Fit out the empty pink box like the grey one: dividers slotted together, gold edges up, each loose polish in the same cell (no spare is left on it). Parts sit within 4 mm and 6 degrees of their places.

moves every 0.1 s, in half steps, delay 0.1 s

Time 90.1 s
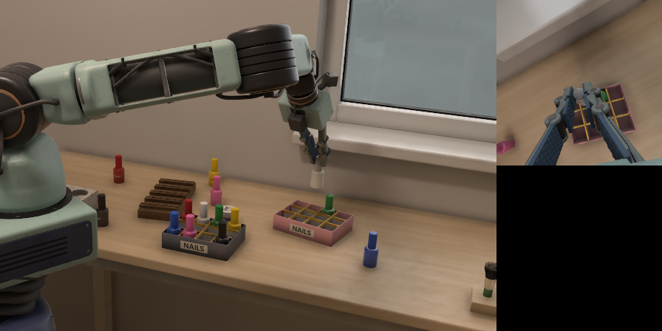C519 R546611598529584545583500445015e508538482

hold
R499520501
R499540501
R499548501
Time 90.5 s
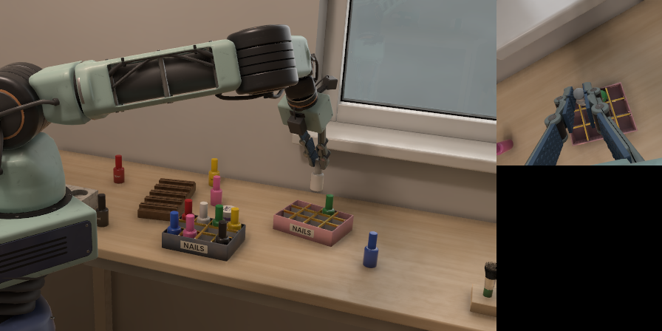C519 R546614598529584545583500445015e508538483

R499546499e504524501
R499544499e504526501
R500540500e503522500
R500534500e503520503
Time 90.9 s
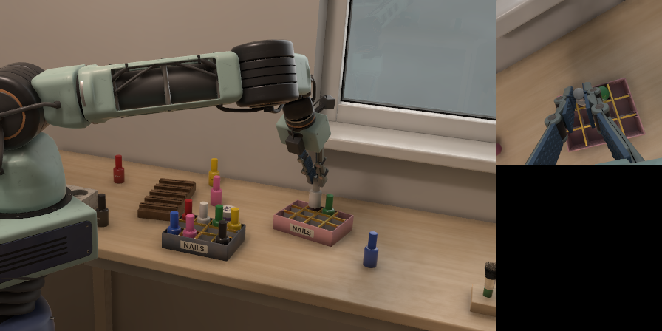C519 R546625598529584545584500445015e509543484

R499534499e503522503
R500532500
R500528500
R500516500
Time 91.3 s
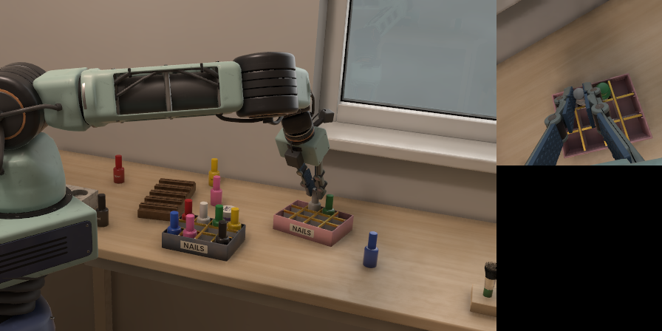C519 R546632598529584545584500445015e510548485

hold
hold
R501504499500500500510
R501504499500500500507
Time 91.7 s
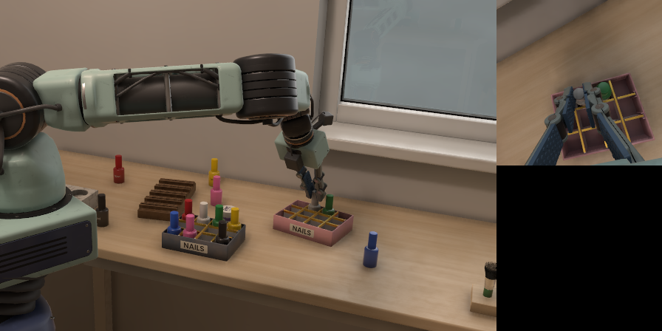C519 R546633598530584545584500445016e510548485

hold
hold
R500486500
R500466500
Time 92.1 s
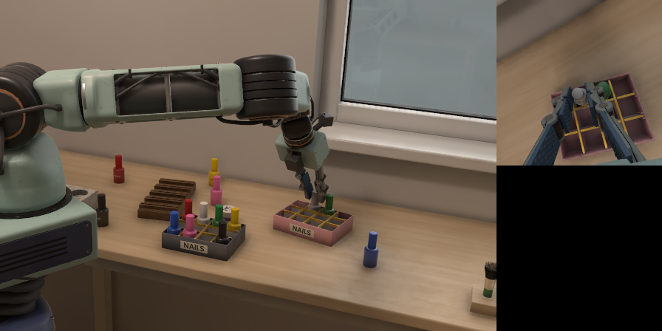C519 R546633598530584545584500445022e510549485

R485456513500502500518
R459460533e495476526
R437472553e493486544
R427488560499502499500e491490558
